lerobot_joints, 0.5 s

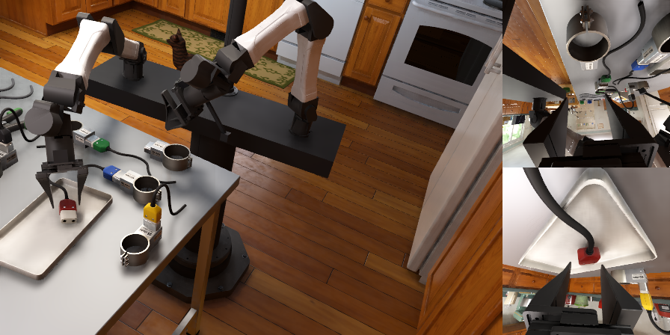R joints 14 62 47 32 73 -21, 655 -112 843, 50 43 -75, -66 76 0, 52. L joints 37 10 114 22 51 -42, 332 -5 929, -2 -76 -65, 100 -2 -1, 66. Camera 1252 424 1581, -78 -17 -60, -33 93 17
{"right_j1.pos": 14.3, "right_j2.pos": 62.2, "right_j3.pos": 47.4, "right_j4.pos": 31.9, "right_j5.pos": 72.8, "right_j6.pos": -20.7, "right_grip.pos": 70, "left_j1.pos": 36.5, "left_j2.pos": 9.6, "left_j3.pos": 114.2, "left_j4.pos": 22.3, "left_j5.pos": 51.4, "left_j6.pos": -42.1, "left_grip.pos": 87}

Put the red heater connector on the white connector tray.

{"right_j1.pos": 12.8, "right_j2.pos": 47.2, "right_j3.pos": 56.6, "right_j4.pos": 36.6, "right_j5.pos": 71.8, "right_j6.pos": -21.9, "right_grip.pos": 70, "left_j1.pos": 36.5, "left_j2.pos": 9.6, "left_j3.pos": 114.1, "left_j4.pos": 22.3, "left_j5.pos": 51.4, "left_j6.pos": -42.1, "left_grip.pos": 87}
